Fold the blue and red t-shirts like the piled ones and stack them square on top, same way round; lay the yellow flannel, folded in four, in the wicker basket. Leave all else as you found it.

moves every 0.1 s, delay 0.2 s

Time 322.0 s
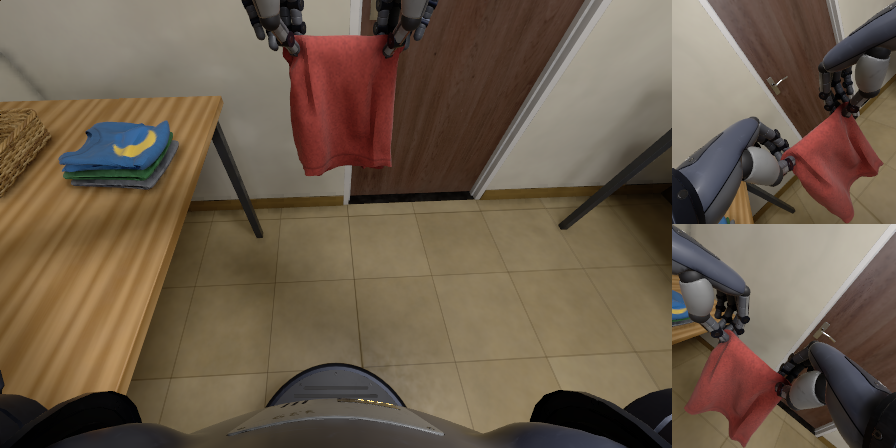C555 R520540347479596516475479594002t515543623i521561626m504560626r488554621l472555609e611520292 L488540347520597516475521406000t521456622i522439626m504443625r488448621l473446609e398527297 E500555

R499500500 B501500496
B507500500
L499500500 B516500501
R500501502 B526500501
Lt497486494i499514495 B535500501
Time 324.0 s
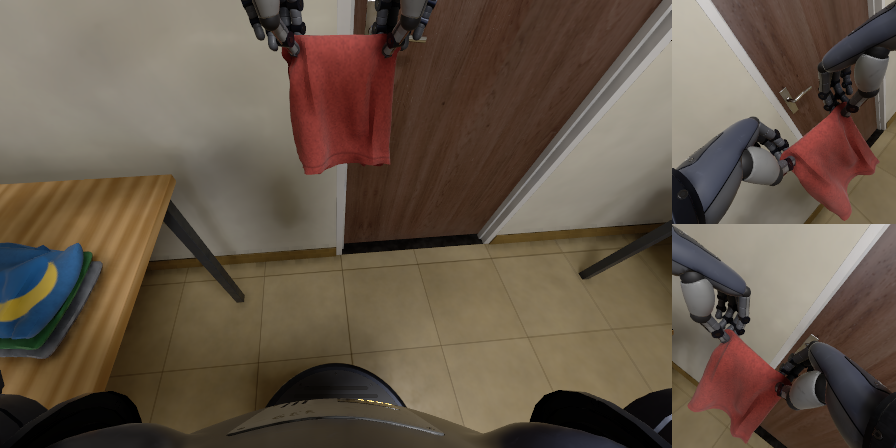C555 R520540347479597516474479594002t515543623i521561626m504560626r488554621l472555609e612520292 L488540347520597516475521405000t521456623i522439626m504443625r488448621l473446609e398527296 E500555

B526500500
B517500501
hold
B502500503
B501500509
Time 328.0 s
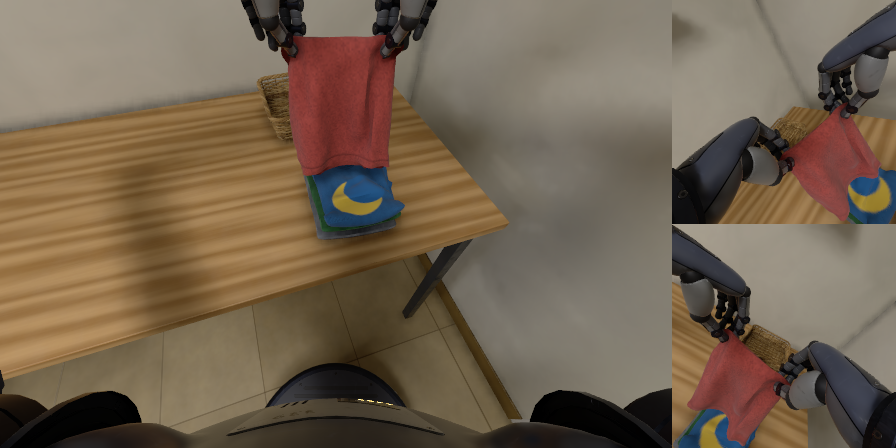C555 R520540347479596516474479594002t518543623i521561626m504559625r488553621l472555609e612520292 L488540347521597516475521406001t519457623i522439626m504442625r488448621l473446609e398528297 E500555

hold
hold
L500500500
hold
hold
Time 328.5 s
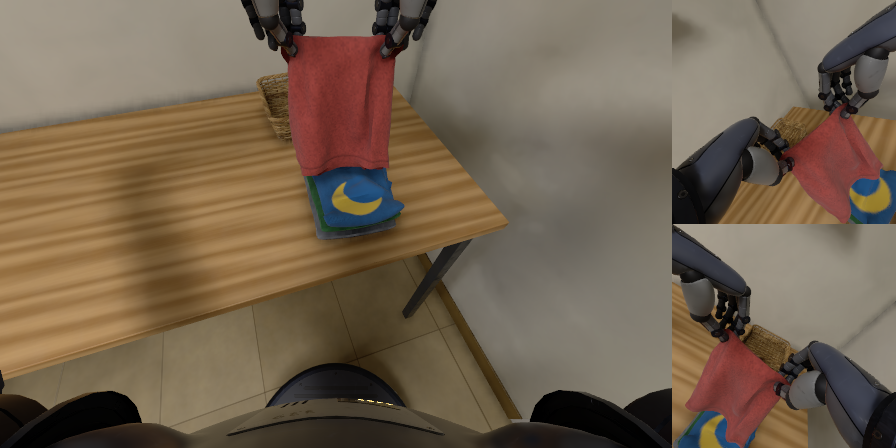C555 R520540347479596516474479594002t518543623i521561626m504559625r488553621l472555609e611520292 L488540347520597516475521406001t519457623i522439626m504442625r488448621l473446609e398528297 E500555

hold
hold
hold
hold
hold
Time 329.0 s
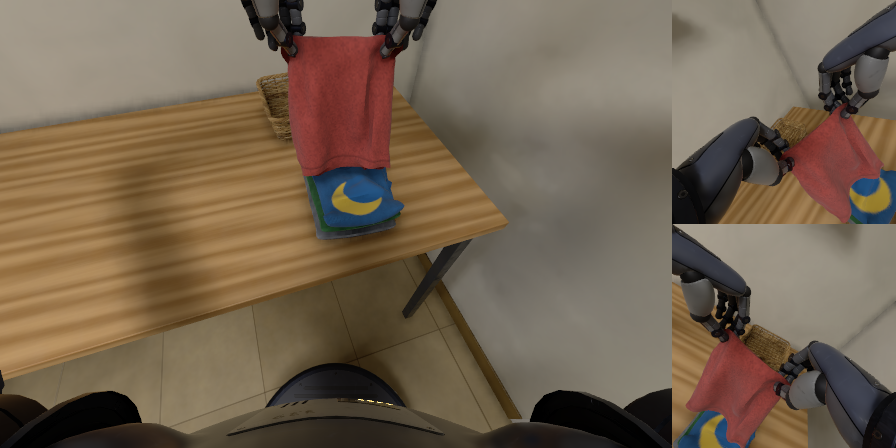C555 R520540347479596516474479594002t518543623i521561626m504559625r488553621l472555609e611520292 L488540347520597516475521406001t519457623i522439626m504442625r488448621l473446609e398528297 E500555

hold
hold
R500500508500498500500 L501500505500498500500
R501501517501495500500 L501500512501495500500
R501502527502493500500 L501502519501493500500
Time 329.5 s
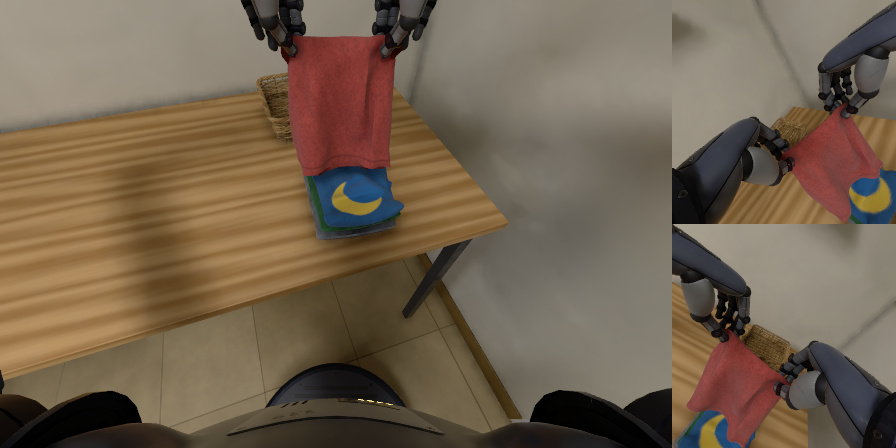C555 R520540348479596516473479594002t518543623i521561626m504559625r488553621l472555609e611520293 L488540348520597516475521405001t519457623i522439626m504442625r488448621l473446609e398528297 E500555

R501503533502492501500 L501503523502492500500
R499505534502492501500t499517493i499486495 L501504524502491499500
R499506532502492501500t500521490i499484494m501493497 L499506524502492499500
R498506531503494501500t501524488i499482493m501492497e493508509 L499507523503493500500
R498507530503495501500t501528485i499480492m501491496 L498507523503494500500
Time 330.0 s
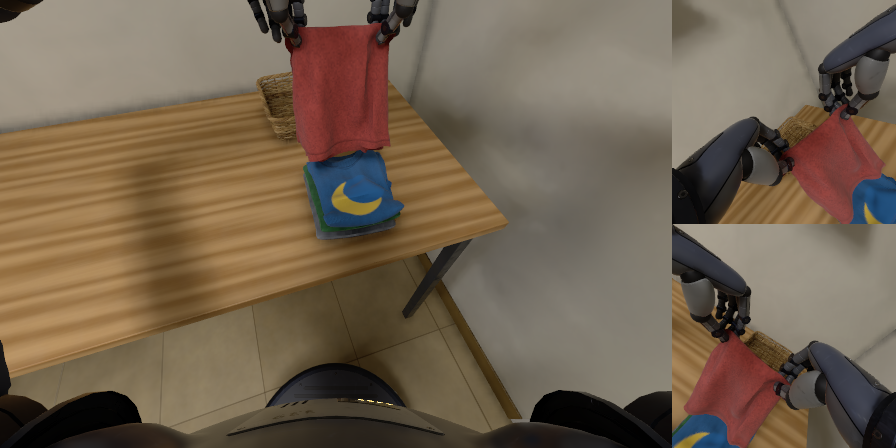C555 R519542363476596516461476589002t518543623i521561626m504559625r488553621l472555609e609525297 L488542359518596521489523403001t518457623i522440626m504442626r488448621l473446609e402527300 E500555

R498508529503496502500t502531482i499478490m500490495 L498508523503496500500
R498509529503497502500t502534479i498476489m500488494 L498510524504497500500
R497511528503498502500r500499500l500499500 L497512524504498500500e502506503
R496513526503499502500t499528485i494480492m501490496 L496514523504499500500
R495516524503500502500t498521490i494484494m501492497 L495515523504499499500
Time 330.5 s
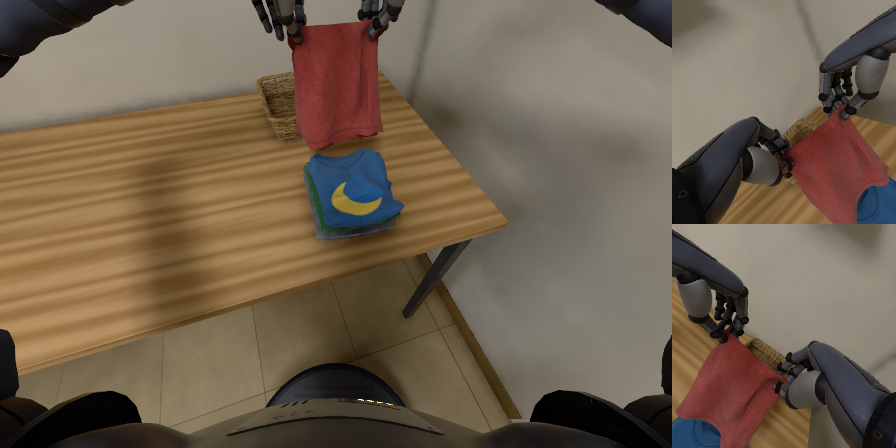C555 R518546379473595518455471584001t521544623i526560626m503559625r488553621l472555609e604530303 L487547372516595528497529404001t518457623i522440626m504442626r488448621l473446609e406530304 E500555

R495519524504500502500t497515494i495487496m501494498 L495519523504500499500
R495523523505500502500i498486495e493513507 L495523523505500500500t499485493i498515495m500507497
R495525521504501502500t499517493i499485495m500494498e493512506 L494524523505500500500t500481491i498517494m500508497
R496520516503501502500t499517493m500494497 L495520517504500500500t500477489i498519493m500509496
R497514511503501501500t499516493i499486495 L495514512503500500500t501473486i498521491m501510495
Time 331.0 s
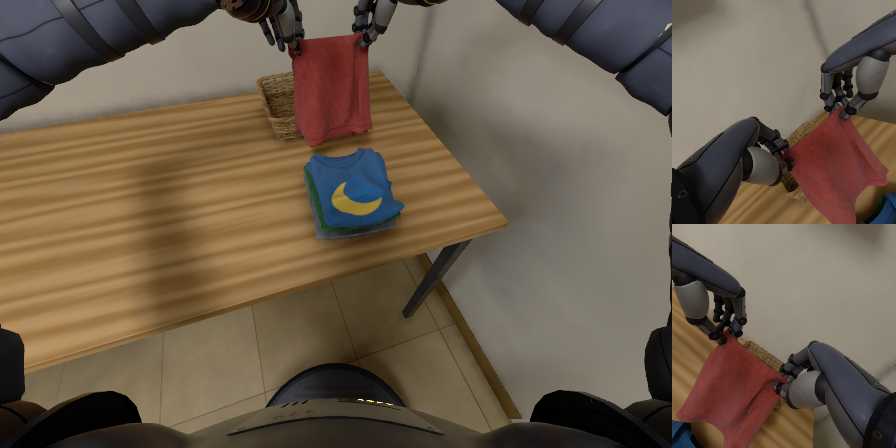C555 R515557393469592524455464582002t518543623i521561626m504558626r488552621l472554609e599537307 L484557385516592535498536407001t518457623i522440626m504442626r488448621l473446609e406537305 E500555

R498506505r500499500 L497507505t501474486r500501500l500501500
Lt500482492i499517494m501508497
L500499499t500487494i501514495m500507497
hold
R501500500 Lt500486494i500515495
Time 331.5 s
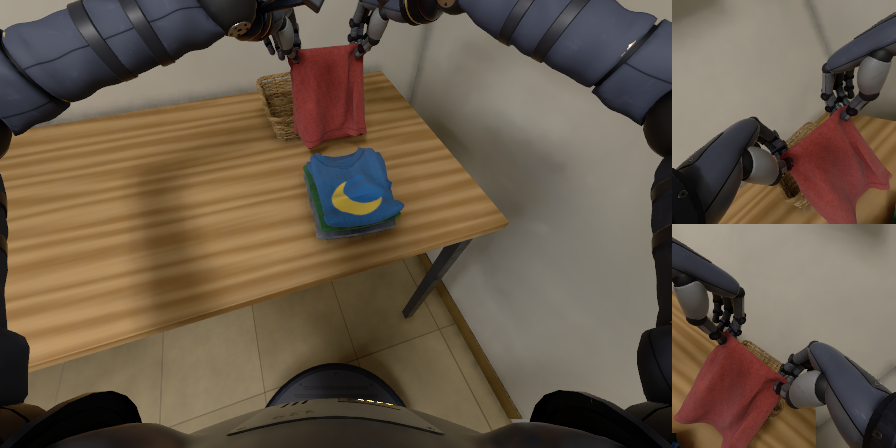C555 R514562397468591527456461581001t518543623i521561626m503558625r488552621l472554609e597541309 L483562389516591538497539408000t517456623i520439626m504442626r488449621l473447609e406541306 E500555

hold
hold
R501499500
hold
hold
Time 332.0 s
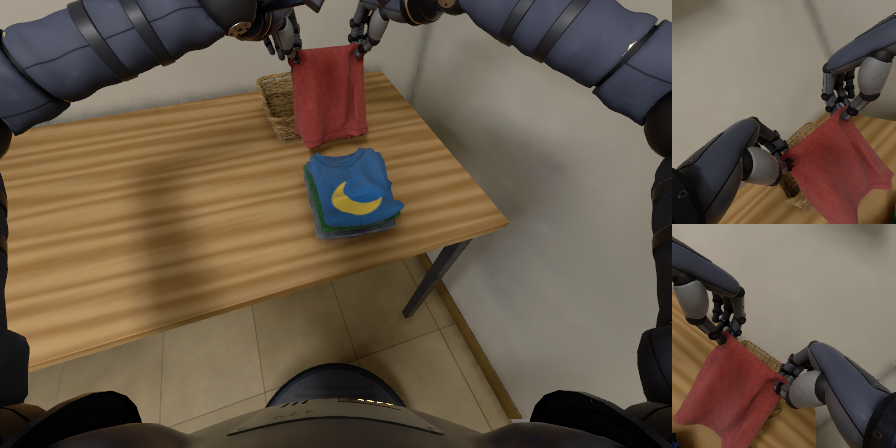C555 R514562397469591527456461581001t518543623i521561626m503558625r488551621l472554609e597541309 L483562389516591538497539408001t518457623i521440627m504443626r488449621l473447609e406541306 E500555

hold
hold
hold
hold
hold
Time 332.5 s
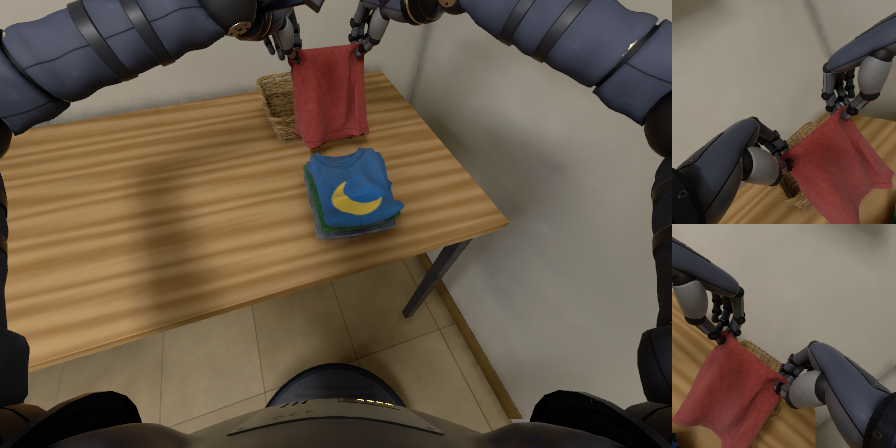C555 R514562397469591527456461581001t518543623i521561626m503558625r488551621l472554609e597541309 L483562389516591538497539408001t518457623i521440627m504443626r488449621l473447609e406541306 E500555

hold
hold
hold
hold
hold
hold
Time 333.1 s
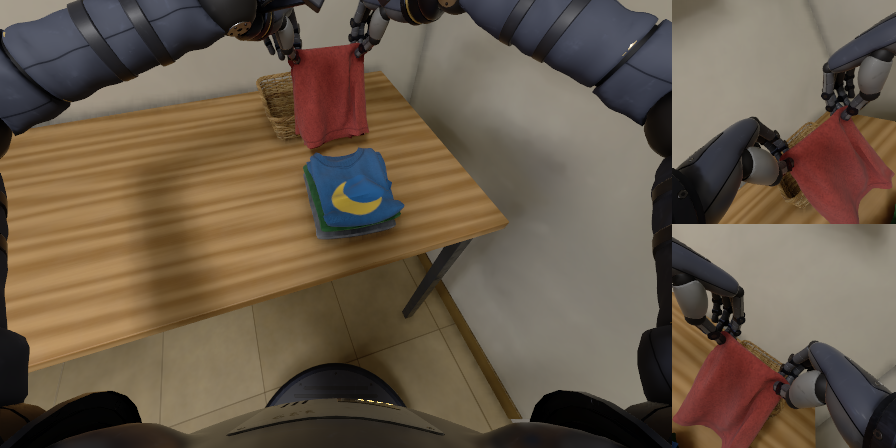C555 R514562397469591527456461581001t518543623i521561626m503558625r488551621l472554609e597541309 L483562389516591538497539408001t518457623i521440627m504443626r488449621l473447609e406541306 E500555

hold
R501501494500500501500 L501501495
R502503488 L502503489500501499500
R504505482 L503504482e493501496
R504506478500499500500 L504505478e492498495
R505506476 L505506476
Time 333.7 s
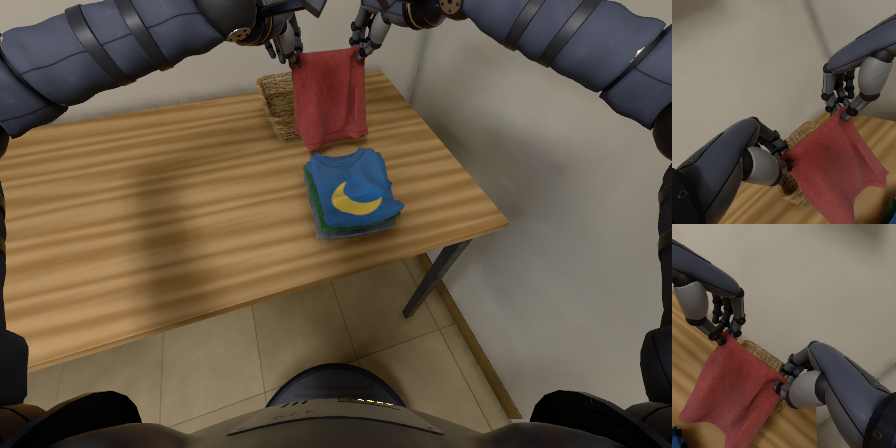C555 R515562394468591527457461581001t518543623i521561626m503558625r488551621l472554609e599541308 L483563386517591538497539408001t518457623i521440627m504443626r488449621l473447609e405542305 E500555

R505506476t500520491i499484494m501493497 L505506477
R506507477t499516493i499486495m501494497 L506506477
R506507477t499518492i499485494m501493497 L506506477
R507507477t499516493i500486495m501494497 L506507477500500500500
R507508478e515502488 L506508477
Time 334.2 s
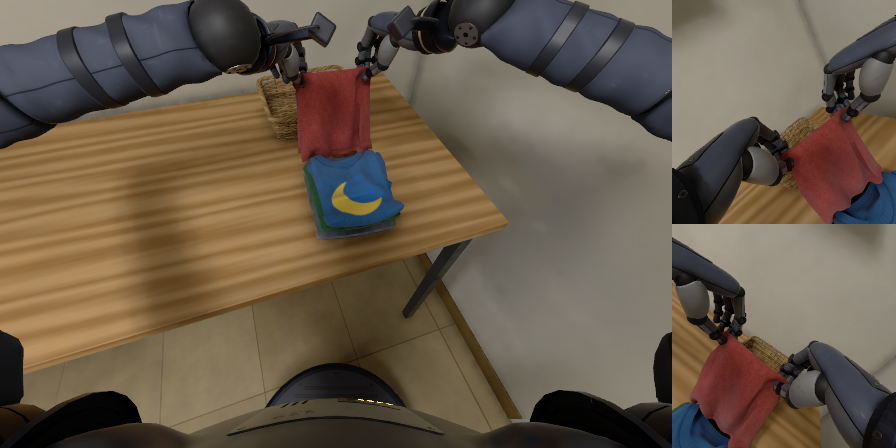C555 R518566381468591527456461581001t518543623i520561626m504558625r488551621l472554609e608543303 L486566374517591538497539408001t518457623i521440627m504443626r488449621l473447609e402542303 E500555

R507509478e514501488 L506509478
R506509478 L506510479
R506511479 L506511479
R506512479 L506512479e501502501
R506513479 L506512479e501500501
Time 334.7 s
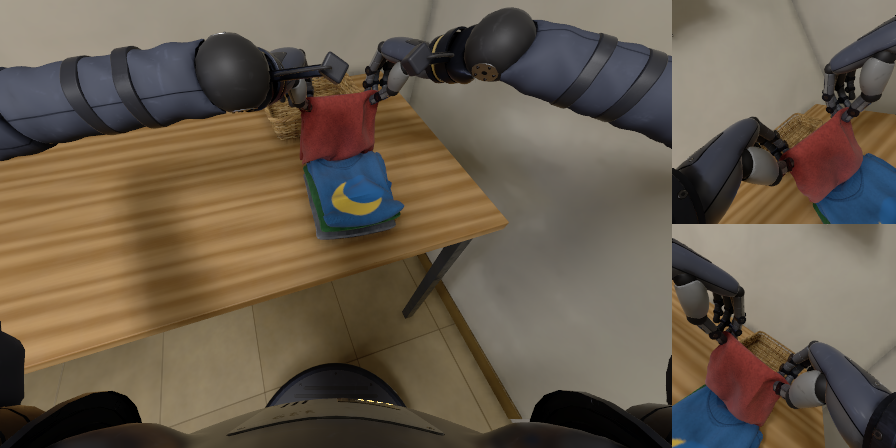C555 R521571370468591527456461581001t519543623i522561626m504558625r488551621l472554609e616545296 L490571362517591538497539408001t518457623i521440627m504443626r488449621l473447609e401544303 E500555

R506513480 L506512479
R506513481 L506513480
R506514481 L506514481
R505515481 L505515481
R505515481 L505516481
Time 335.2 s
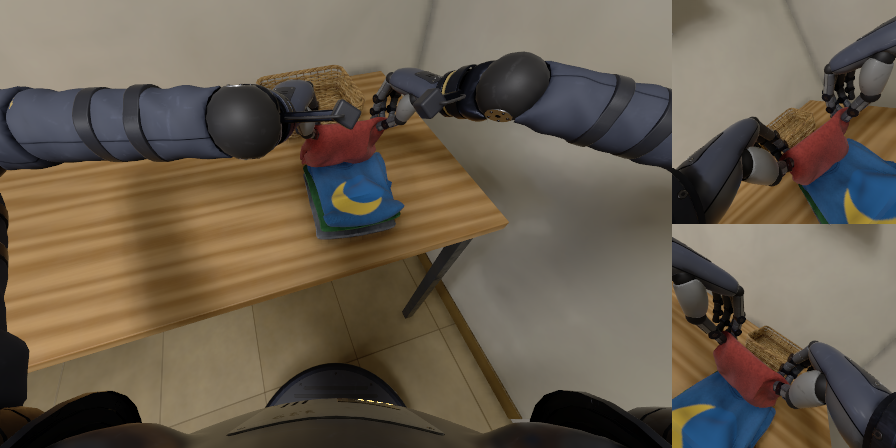C555 R525578359468591527456461581001t519543623i522561626m504558625r488551621l472554609e622549290 L493578351517591538497539408001t518457623i521440627m504443626r488449621l473447609e402546304 E500555

R505516482 L505516482
R505517483 L505517482
R505517483 L505517483
R505517483 L505518483e508508504
R505518484 L505518484e509509504
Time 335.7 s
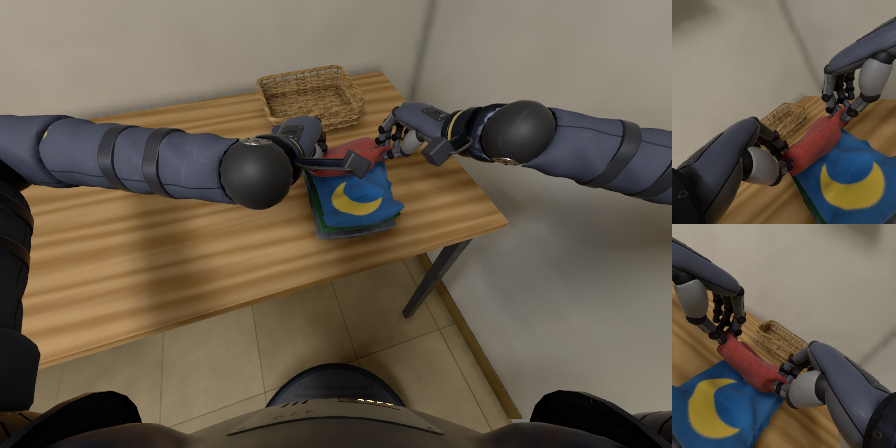C555 R527587349468591527456461581001t519543623i522561626m504558625r488551621l472554609e627554284 L496587341517591538497539408001t518457623i521440627m504443626r488449621l473447609e405551306 E500555

R505519485 L505519485e509512504
R504520486 L504520486e508511504
R504520487e504510491 L503520487
R503515490e505504492 L503514490
R502511493e503502495 L502510493
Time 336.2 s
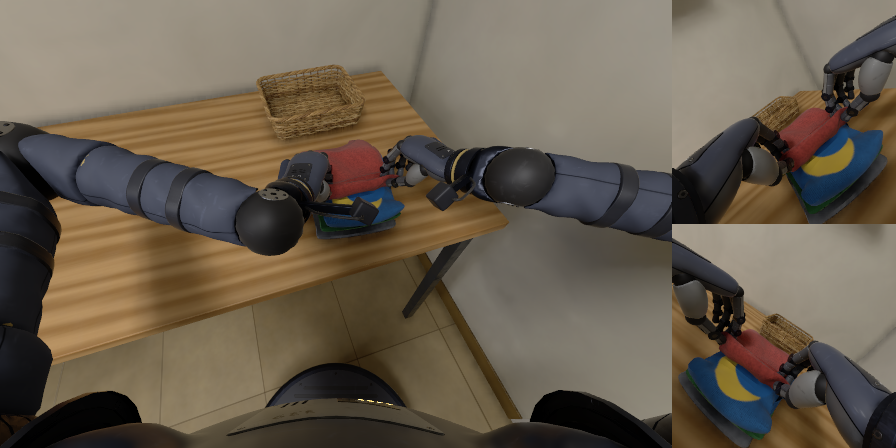C555 R530597341468591526456461581001t519543623i522561626m504558625r488551621l472554609e631558278 L498597333517591538497539408001t518457623i521440627m504443626r488449621l473447609e410557309 E500555

R501506496 L501506496
hold
hold
hold
R501501499 L501501499
R502503498 L502503498
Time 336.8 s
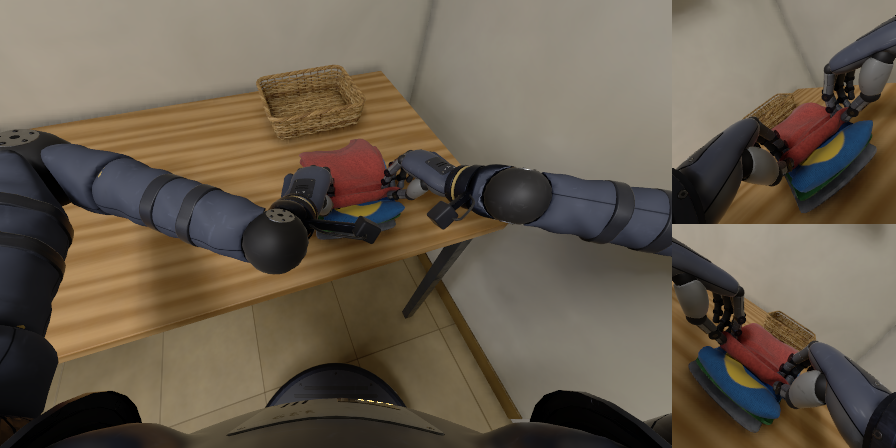C555 R531601338468591526456461581001t519543623i522561626m504558625r488551621l472554609e632560276 L499601331517591538497539408001t518457623i521440627m504443626r488449621l473447609e412560309 E500555

R502504497 L502504497
R502503497 L502503497
R502502497 L502503497
R502502497 L502502497
R502501497t498511495i499488496m500495498r500502500l500501500 L501501496t499490496i500512496m500505498r500499500l500499500
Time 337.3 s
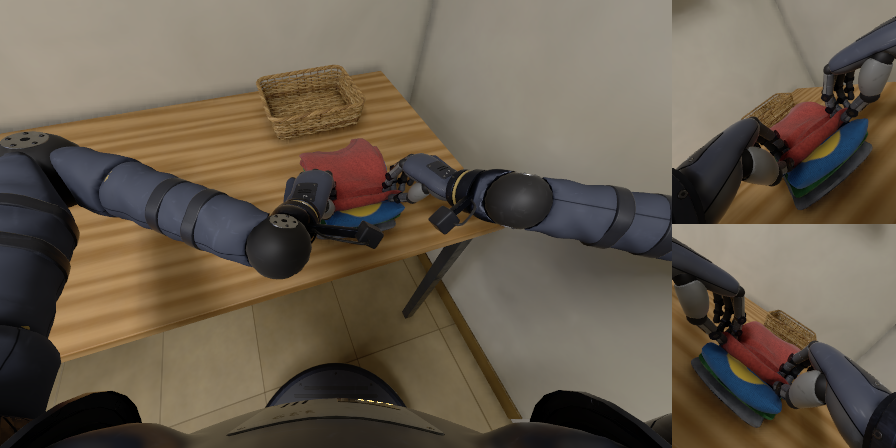C555 R531602337468591526456461581001t519543623i522561626m504558625r488551621l472554609e633561275 L500602330517591538497539408001t518457623i521440626m504443626r488449621l473447609e413561310 E500555

R502501496t497499499i499495498m500500499r500506501l500506500 L501501496t498501500i500505498m500500499r500494501l499494500
R501501495t496490501i499501499m500504500r500509500l500509500 L501501495t497511502i500498499m500495500r500489500l500489500
R501501495i499500499m500503500l500506500 L501500495t497509501i500500499m500497500r500492500l499492500
R501500495t497486500i500507499m500508500r500509500l500509500 L501500495t498514500i500493499m500491500r500491500l500490500
R501500496t499493500i500504500m500504500r500505500l500504500 L501500496t499505500i500497500m500497500r500497500l500497500
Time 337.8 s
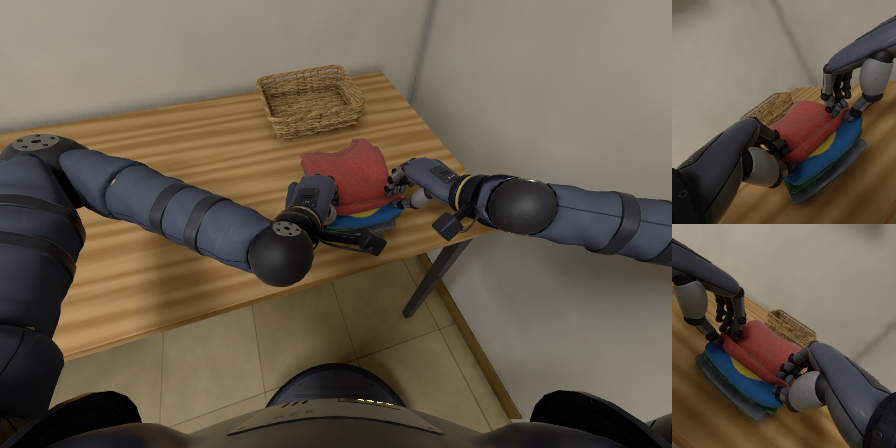C555 R532603335468591526456461581009t516536624i521561625m504560625r488558621l472561609e633561273 L501603328517591538497539408009t516464624i521440626m504440625r488441621l472439609e415563310 E500555

R501499496t500492500i500508500m500507500r500508500l500508500 L501500496t500507500i500492500m500493500r500492500l501492500
R500499496t500497500i500504500m500504500 L501499496t500503500i500496500m500497500r500495500l500496500
R500498495t500496500i500505500m500505500r500506500l500506500 L501498496t500505500i500494500m500494500r500493500l500493500
R501498495t500497500l500504500 L501498496t500503500i500498500m500497500r500497500l500497500
R501497496t500496500i500503500m500503500r500503500l500504500 L501498496t500504500i500496500m500496500r500496500l500496500
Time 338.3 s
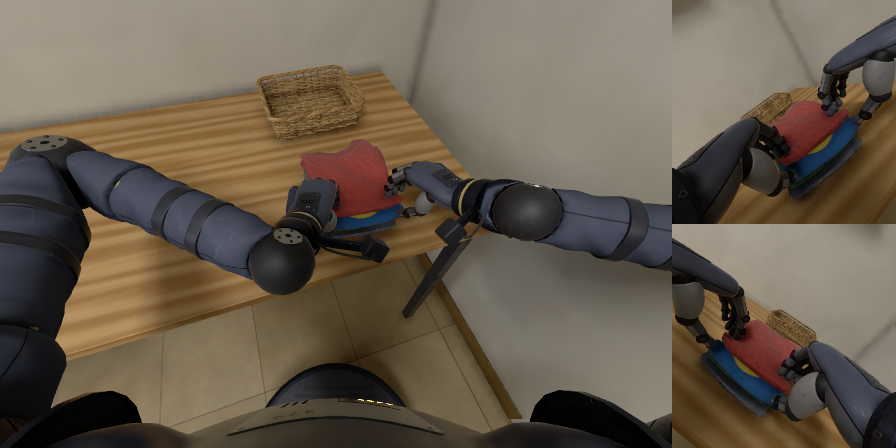C555 R533603333468591526456461581029t515525624i521569625m504569625r488569621l472570610e634561271 L501603326517591538497539408027t515474624i521432625m504432625r488432622l472430609e416563311 E500555

R501497497 L501497496i500498500
hold
R500500499 L500499499
hold
hold
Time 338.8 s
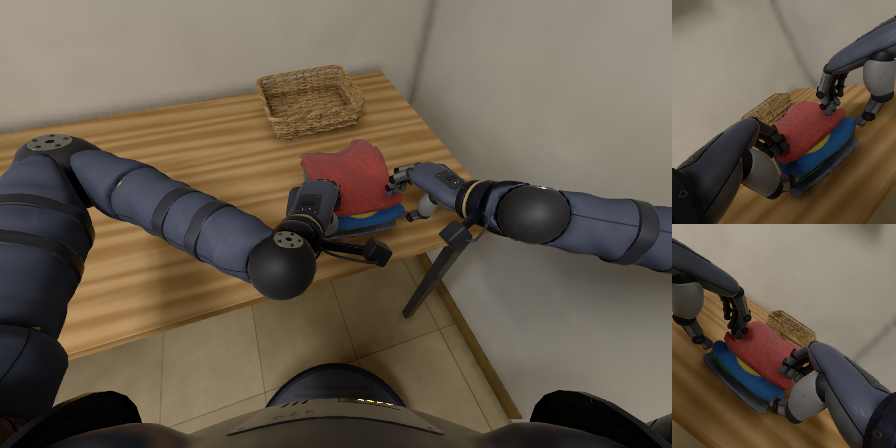C555 R533602331468591526456461581036t515521624i521572625m504572625r488572621l472575610e635560270 L502602324517591538497539408036t515478624i521428625m504428625r487427622l472425609e417563311 E500555

R500489502498500499500 L499490501497499501500
R500479503495500497500 L499480503494499501500
R500472505494501496500 L497473506493500500500e490478499
R501471507493503496500 L493472509492501501500
R504473509494506496500 L486473513492502501500
R506477510494509496500 L479477517493503501500
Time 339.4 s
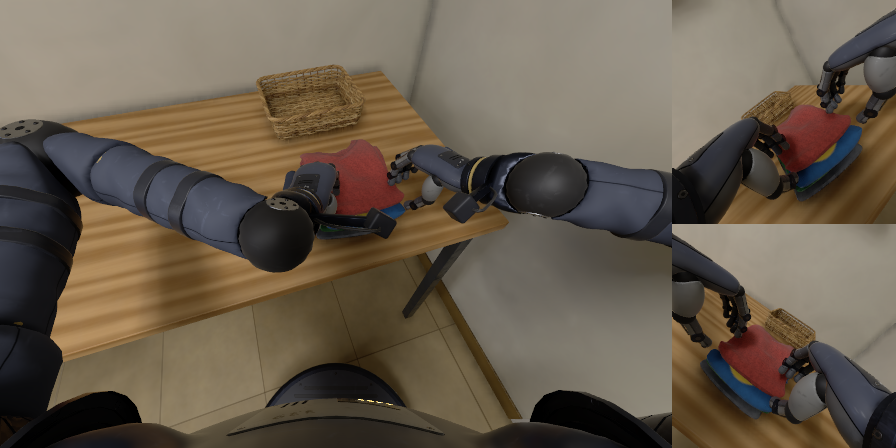C555 R533593333472594520456468584036t515521624i521572625m504572625r488572621l472575610e634556272 L501593325516594531497531405036t515478624i521428625m504428625r487427622l472425609e416558311 E500555

R508480511494512497500e494483511 L472480521494504501500
R511482513495513497500e492485511 L467482523494504501500
R513484513495514497500e494487509 L464483523495503501500
R513486512496513497500e494491509 L463486522496503502500
R513488512496511497500e494492508 L463488520496503502500
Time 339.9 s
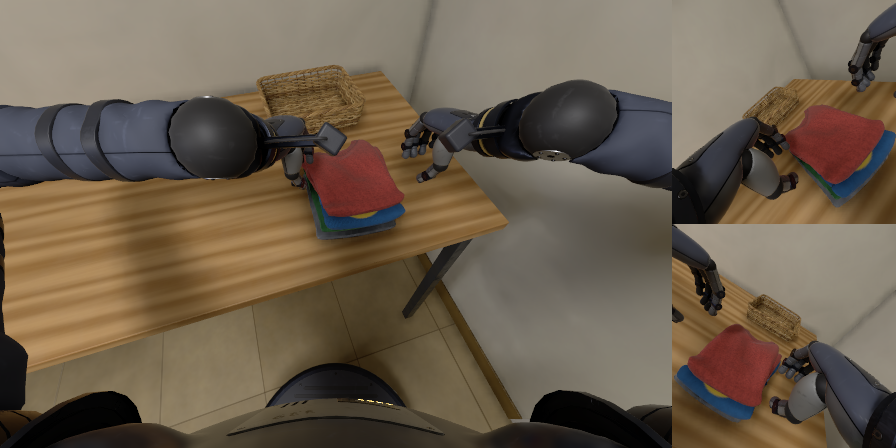C555 R539582339481597515472480594036t515521624i521572625m504572625r488572621l472575610e631548279 L487582335516597517491519402036t515478624i521428625m504428625r487427622l472425609e399550302 E500555

R512490512496509497500 L464490518496501502500
R512492511497507497500 L465492515497500502500
R512493511498505497500 L465493513498499503500
R512494510498504497500 L464494511498497503500
R512494510498504497500 L463494510498496503500
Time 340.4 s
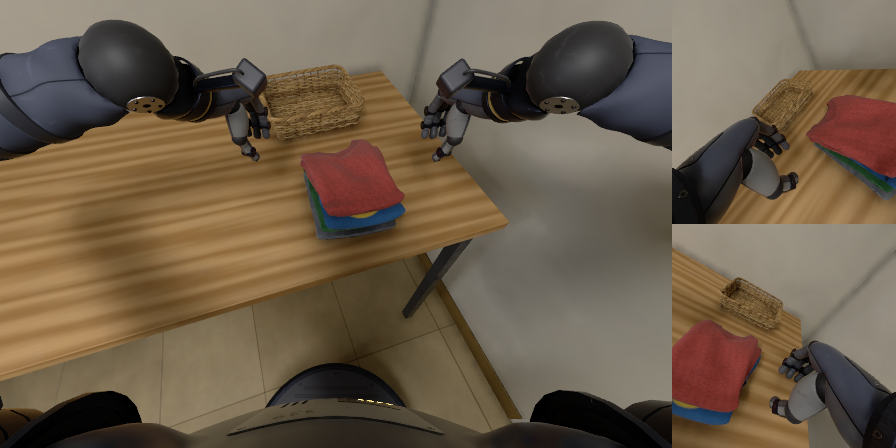C555 R546576345488599510488488599036t515521624i521572625m504572625r488572621l472575610e628543282 L467576344512599510488512401036t515478624i521428625m504428625r487427622l472425609e385548289 E500555

R512495509498504497500 L462495509498496503500
R512496509498503497500 L462496508498496503500
R510498507 L469498505498496502500e492497486
R507499505499501499500 L479499503499497502500e494497490
R504500502 L490500501
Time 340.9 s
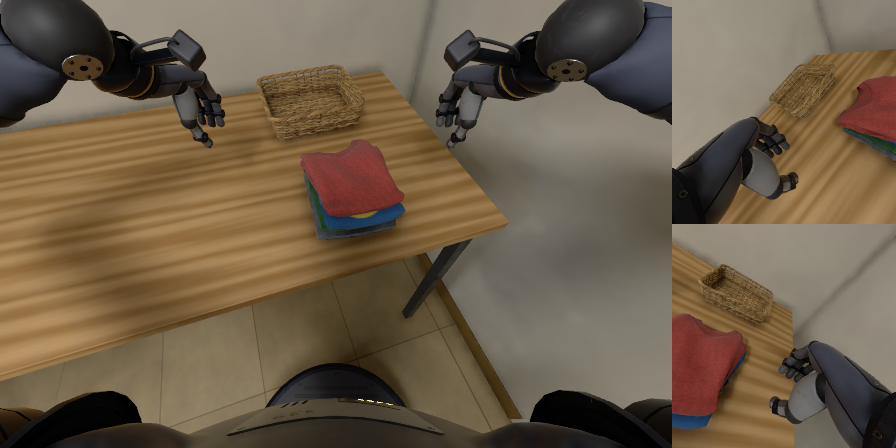C555 R552574350493600507494492600036t515521624i521572625m504572625r488572621l472575610e627541283 L447574349507600507494507400036t515478624i521428625m504428625r487427622l472425609e377548279 E500555

L497500501500499501500
hold
L500500500
hold
B500500503
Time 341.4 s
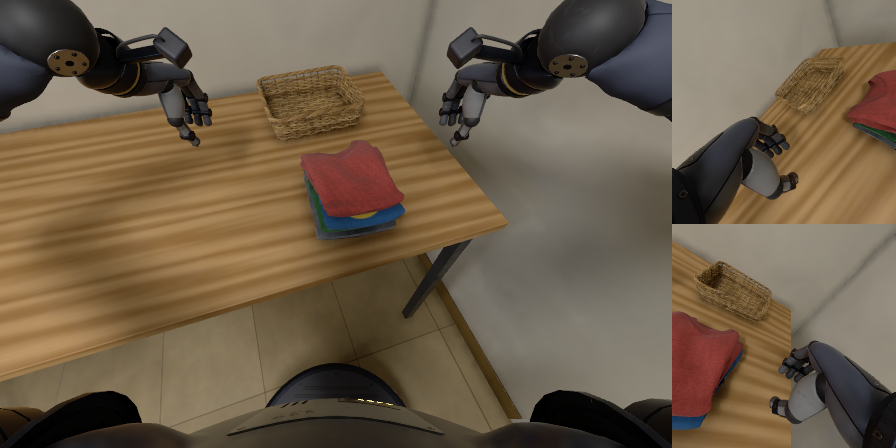C555 R553574351494600507494493600036t515521624i521572625m504572625r488572621l472575610e627542283 L443574350505600506496507400036t515478624i521428625m504428625r487427622l472425609e376547276 E500555

B500500508
B500500515
B500500522
R499500500 L499500499 B500500528
B500500533
R499500500 B500500539
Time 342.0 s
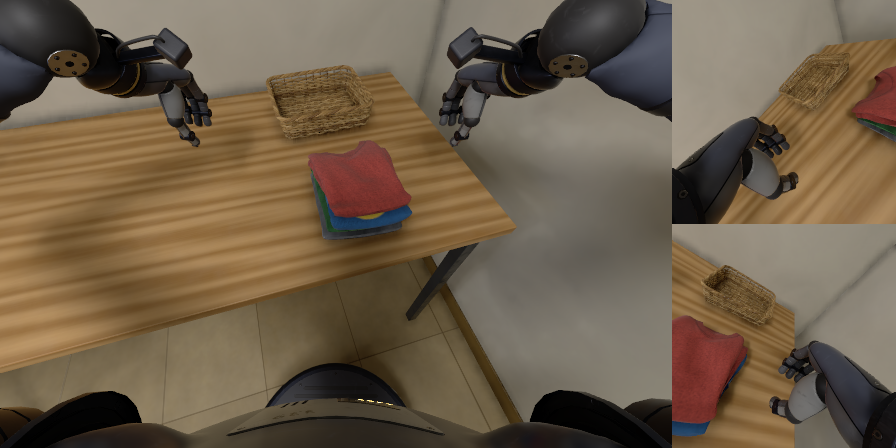C555 R553574351494600507494493600036t515521624i521572625m504572625r488572621l472575610e627542283 L443574350505600506496506400036t515478624i521428625m504428625r487427622l472425609e376547276 E500555

B500500544
L499500500 B500500550
R499499500 B500500554
B500500559
B500500563
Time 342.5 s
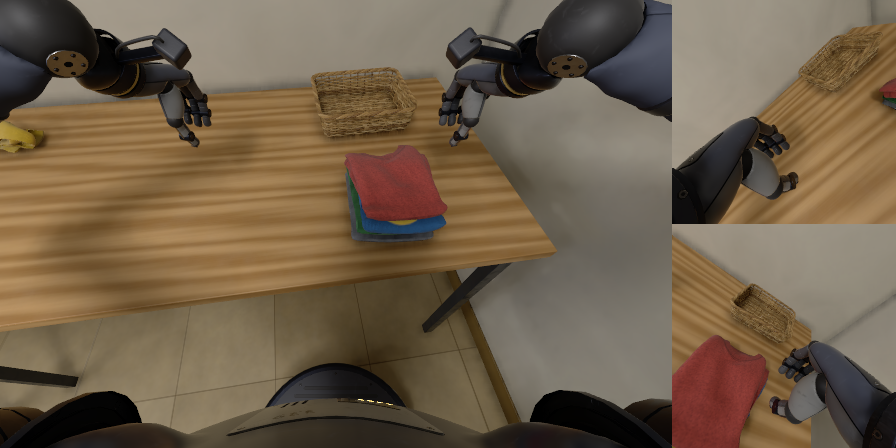C555 R553574351494600507494493600036t515521624i521572625m504572625r488572621l472575610e627542283 L443574349505600506496507400036t515478624i521428625m504428625r487427622l472425609e375547276 E500555

R500500500500499500500 B500500568
B500500572
R499500500 L499500499 B500500575
B500500577
B500500580
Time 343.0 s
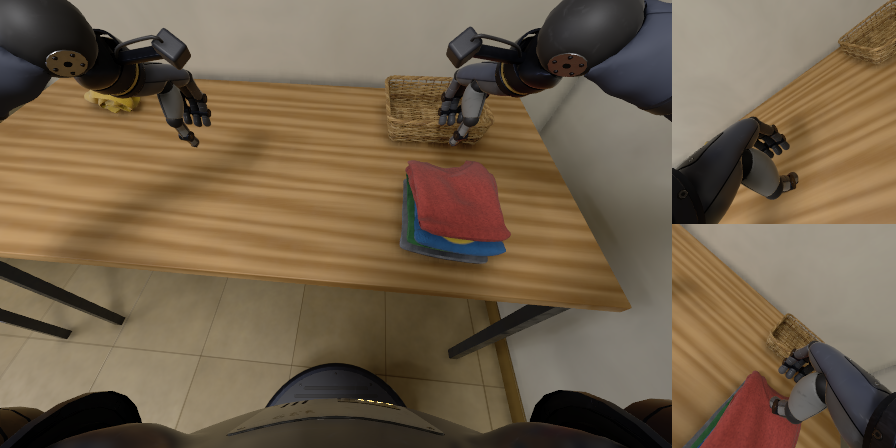C555 R553574351494600507493493600036t515521624i521572625m504572625r488572621l472575610e627542283 L443574349505600506496506400036t515478624i521428625m504428625r487427622l472425609e375547276 E500555

B500500582
B500500584
B500500585
B500500587
B500500587
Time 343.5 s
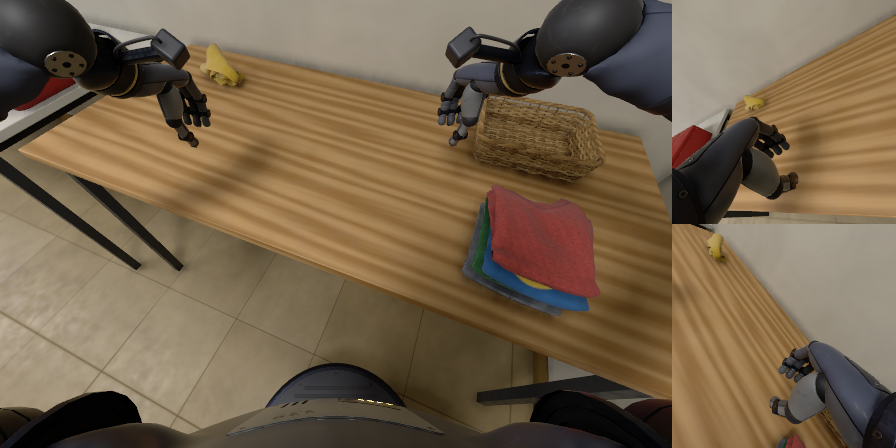C555 R553574351494600507493493600036t515521624i521572625m504572625r488572621l472575610e627542283 L443574349505600506496506400036t515478624i521428625m504428625r487427622l472425609e375548275 E500555

B500500587
B500500586
B500500585
B500500584
B500500582
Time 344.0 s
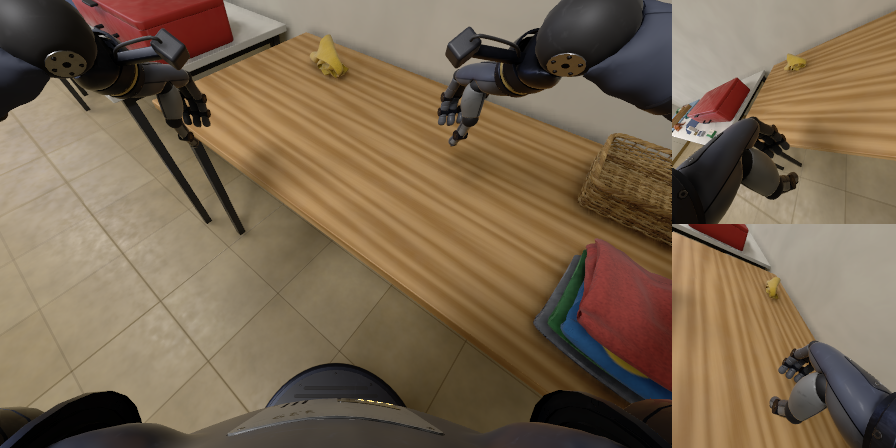C555 R553574351494600507493493600036t515521624i521572625m504572625r488572621l472575610e627542283 L443574349505600506496506400036t515478624i521428625m504428625r487427622l472425609e375548275 E500555

B500500579
B500500576
B500500574
B500500570
B500500566
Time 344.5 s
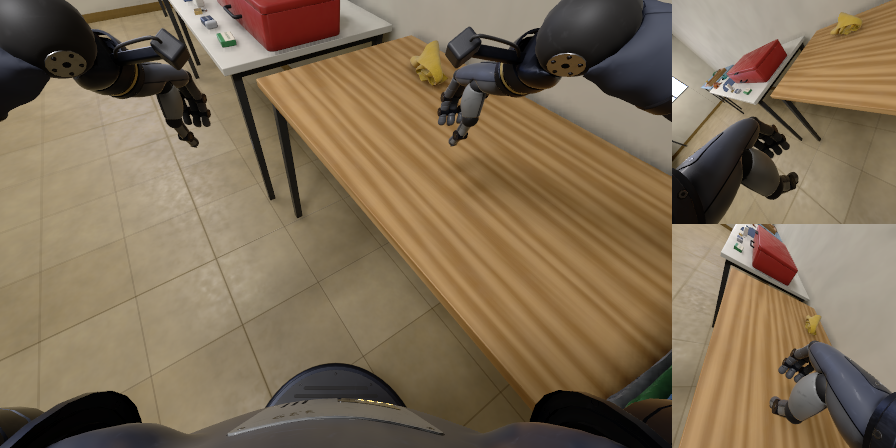C555 R553574351494600507493493600036t515521624i521572625m504572625r488572621l472575610e627542283 L443574349505600506496507400036t515478624i521428625m504428625r487427622l472425609e375548275 E500555

B500500562
L501499500 B500500558
R501500499 B500500552
B500500547
L501500500 B500500542
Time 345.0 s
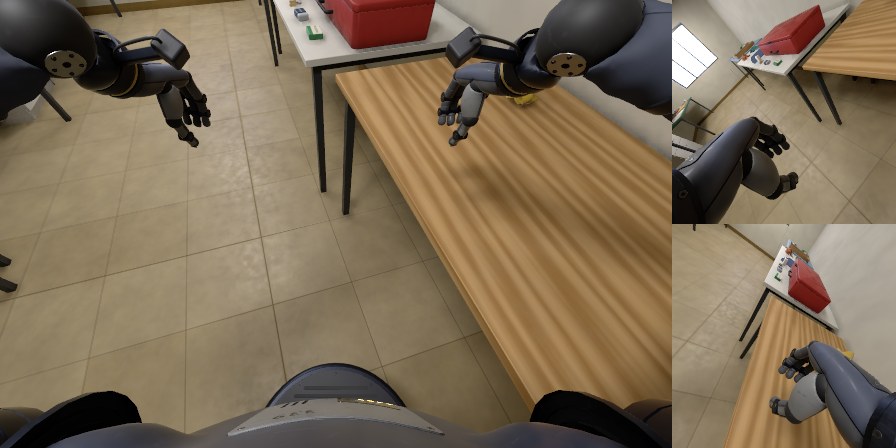C555 R553574351494600507493493600036t515521624i521572625m504572625r488572621l472575610e627542283 L443574349505600506496507400036t515478624i521428625m504428625r487427622l472425609e376547276 E500555

B500500537
R501500500 B500500531
B500500525
L501500500 B500500518
B500500512
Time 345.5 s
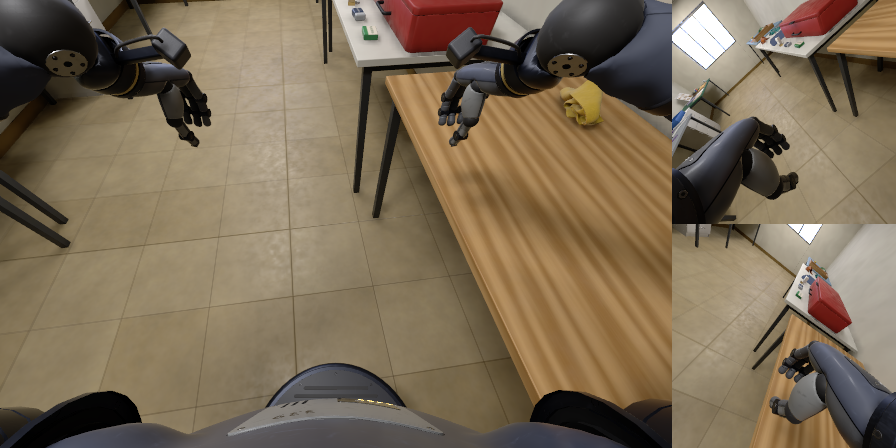C555 R553574351494600507493493600036t515521624i521572625m504572625r488572621l472575610e627542283 L443574350505600506496507400036t515478624i521428625m504428625r487427622l472425609e376547276 E500555

R501500500500501500500 B500500506
L501500500 B502500502
B508500500
R500500500 B515500500
B523500500
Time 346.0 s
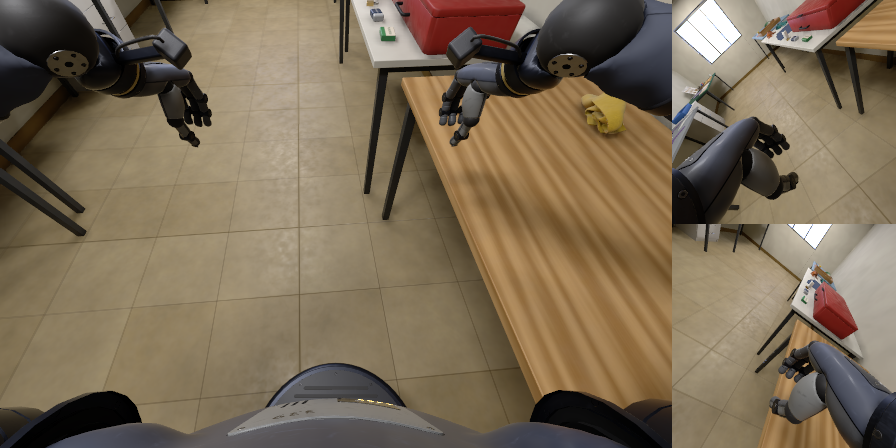C555 R553574351494600507494493600036t515521624i521572625m504572625r488572621l472575610e627542283 L443574350505600506496507400036t515478624i521428625m504428625r487427622l472425609e376548276 E500555

B531500499
B538500499
B544500500
B550500500
B556500500
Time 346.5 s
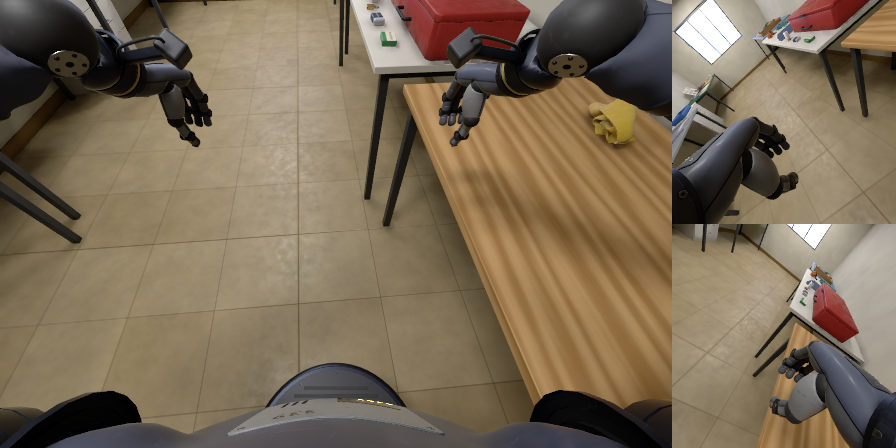C555 R553574351494600507494493600036t515521624i521572625m504572625r488572621l472575610e627542284 L443574350505600507496507400036t515478624i521428625m504428625r487427622l472425609e376548276 E500555

B560500500
B564500501
B568500501
B570500501
B571500500
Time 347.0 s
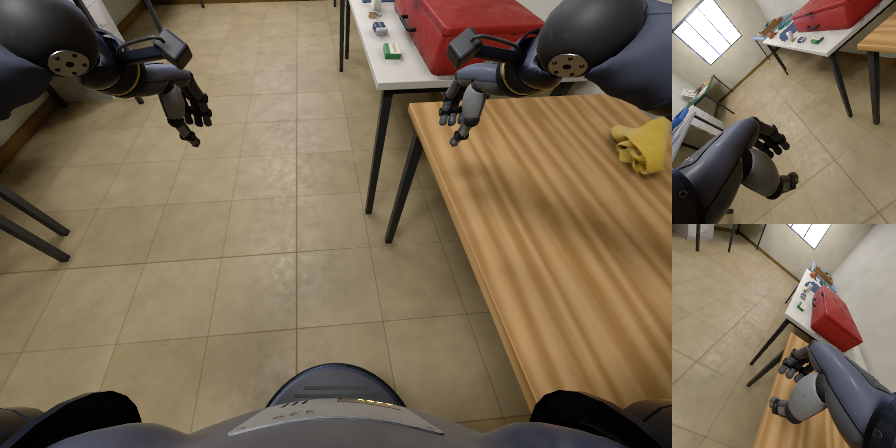C555 R553574351494600507494493600036t515521624i521572625m504572625r488572621l472575610e627542283 L443574350505600506496507400036t515478624i521428625m504428625r487427622l472425609e376548276 E500555

B572500500
B573500500
B572500501
B570500500
B567500500
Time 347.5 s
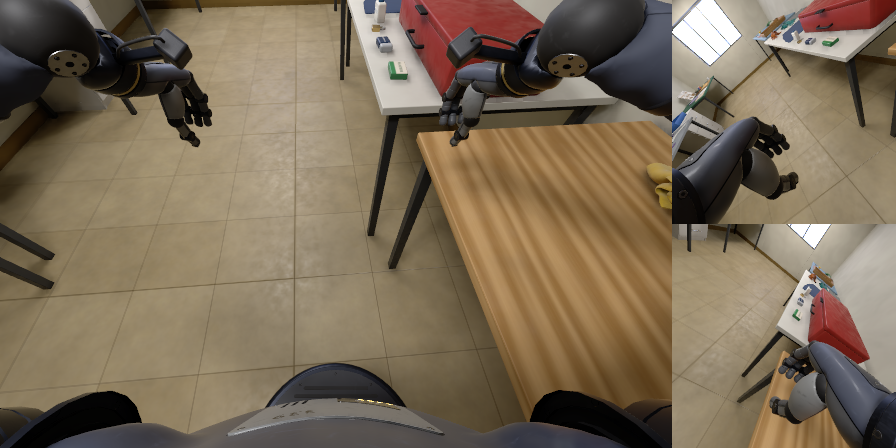C555 R553574351494600507494493600036t515521624i521572625m504572625r488572621l472575610e627542283 L443574350505600506496507400036t515478624i521428625m504428625r487427622l472425609e376547276 E500555

B563500500
B559500501
B554500501
B548500500
B542500500
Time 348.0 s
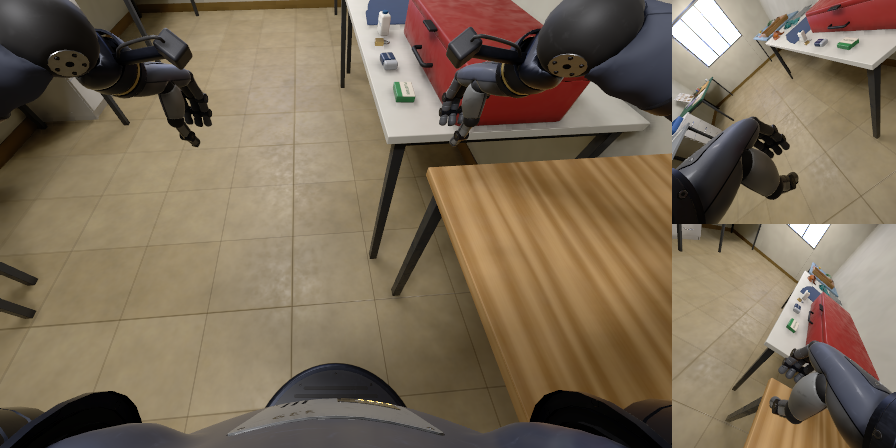C555 R553574351494600506494493600036t515521624i521572625m504572625r488572621l472575610e627542283 L443574350505600506496506400036t515478624i521428625m504428625r487427622l472425609e376547276 E500555

B536500500
B529500500
B521500500
B513500500
B506500500
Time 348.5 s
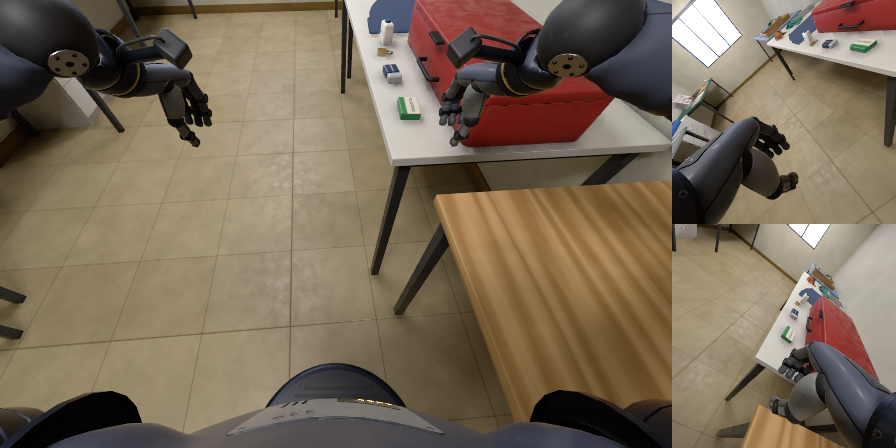C555 R553574351494600506494493600036t515521624i521572625m504572625r488572621l472575610e627542283 L443574349505600506496506400036t515478624i521428625m504428625r487427622l472425609e376547276 E500555

B502500497
B501500491
B502500482
B503500474
R502500500 L502500501 B503500468
